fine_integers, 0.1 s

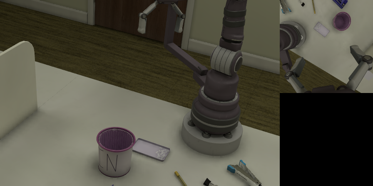R 189 -16 338, 11 15 -98, 98 15 13, 92. Camera 597 838 757, -34 -78 -53, -93 35 8
18859,-1628,33828,-20131,-23711,-2943,9200

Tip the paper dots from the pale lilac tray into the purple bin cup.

18867,-1529,33728,-20131,-23711,-2943,9200
